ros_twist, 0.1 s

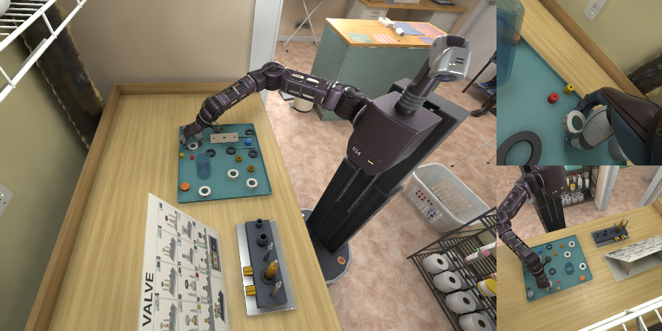R 575 -454 18, 0 0 -100, 95 -32 0, 35, tips 13 16 104, 20 63 105, 5 64 105, -8 33 51, -18 33 46. Base. Camera 812 218 723, -41 -51 -76, -84 54 9

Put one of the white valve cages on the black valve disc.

twist: {linear: {x: -0.005, y: 0.002, z: 0.021}, angular: {x: 0.00, y: 0.00, z: 0.00}}
gripper: {position: 0.021}
thumb: {thumb_x: 0.000, thumb_y: 0.000, thumb_z: 0.000}
index: {index_x: 0.000, index_y: 0.000, index_z: 0.000}
middle: {middle_x: 0.000, middle_y: 0.000, middle_z: 0.000}
ring: {ring_x: 0.002, ring_y: -0.002, ring_z: -0.021}
little: {little_x: 0.000, little_y: 0.001, little_z: -0.011}
cmd_vel: {linear: {x: 0.000, y: 0.000}, angular: {z: 0.00}}
